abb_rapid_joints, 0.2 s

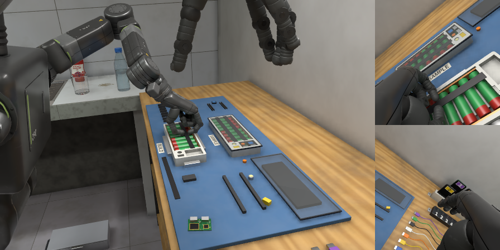R joints 150 66 -92 103 -83 97 -144, 445 -340 338, 0 0 -100, 100 0 0, 96, tips 15 -12 123, 21 106 124, 4 106 125, -13 107 122, -28 104 102. L joints 124 35 -119 127 56 -65 102, 470 88 28, 0 -6 -100, -100 4 0, 1, tips 18 -34 106, 19 -57 107, 7 -44 68, -10 -41 61, -21 -40 55. Torso joints 169. Base. Camera 330 -665 407, 17 90 -41, 98 -21 -5
T_ROB_R: MoveAbsJ [149.5,66.5,-92.3,102.5,-83.4,97.3,-143.6], vmax, fine, tool0;
T_ROB_R: g_MoveTo 96.0;
T_ROB_R: Set_thumb [15.0,-12.0,123.1];
T_ROB_R: Set_index [21.1,105.6,124.2];
T_ROB_R: Set_middle [4.0,106.3,125.3];
T_ROB_R: Set_ring [-12.5,106.7,121.6];
T_ROB_R: Set_little [-28.1,104.4,102.2];
T_ROB_L: MoveAbsJ [123.6,35.2,-118.9,126.6,55.9,-64.8,101.5], vmax, fine, tool0;
T_ROB_L: g_MoveTo 1.2;
T_ROB_L: Set_thumb [17.5,-34.1,106.3];
T_ROB_L: Set_index [18.9,-57.0,107.5];
T_ROB_L: Set_middle [6.7,-43.6,68.2];
T_ROB_L: Set_ring [-9.5,-41.1,61.1];
T_ROB_L: Set_little [-21.5,-40.3,55.4];
Set_torso [168.6];
Set_base [0.0,0.0,0.0];

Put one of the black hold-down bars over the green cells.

T_ROB_R: Set_thumb [14.9,-12.0,123.1];
T_ROB_L: MoveAbsJ [123.7,35.2,-118.8,126.8,55.9,-65.0,101.6], vmax, fine, tool0;
T_ROB_L: g_MoveTo 0.0;
T_ROB_L: Set_thumb [17.5,-35.1,106.3];
T_ROB_L: Set_index [18.9,-58.0,107.5];
T_ROB_L: Set_middle [6.6,-43.5,68.8];
T_ROB_L: Set_ring [-9.6,-41.3,61.3];
T_ROB_L: Set_little [-21.2,-40.3,55.3];
